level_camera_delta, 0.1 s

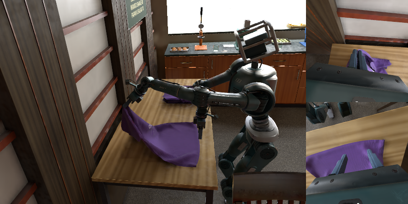R 225 876 1212, -6 100 -6, -15 -7 -99, 60. L -210 653 1236, -69 71 14, 29 9 95, 4. Base. Camera 1811, -3 46 89, 100 7 0

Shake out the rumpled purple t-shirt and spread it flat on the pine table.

R500500500 L500500500500500500496
